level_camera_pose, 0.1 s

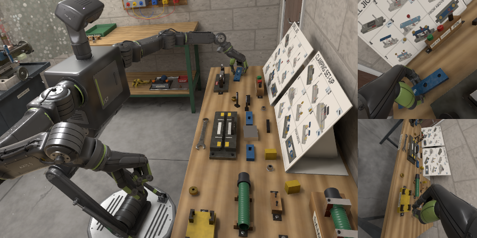R -149 502 464, 27 91 -30, 68 4 73, 0, tips 14 38 123, 19 49 125, 6 44 68, -10 41 60, -22 40 55. L 264 688 1489, 0 100 1, -96 0 28, 29, tips 15 -24 124, 24 -68 126, 6 -68 125, -10 -40 61, -21 -40 55. Base. Camera 703, -6 54 84, 99 12 0
R463625366527591470568504573000t500500500i500500500m500500500r500500500l500500500 L566672622500600501404500528029t500500500i500500500m500500500r500500500l500500500 B500500500

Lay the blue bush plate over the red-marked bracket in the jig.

Rt501504499i500502500l501500501 L565667622500600501404500528014t502480494i499511498m500509496r500500498l500500499
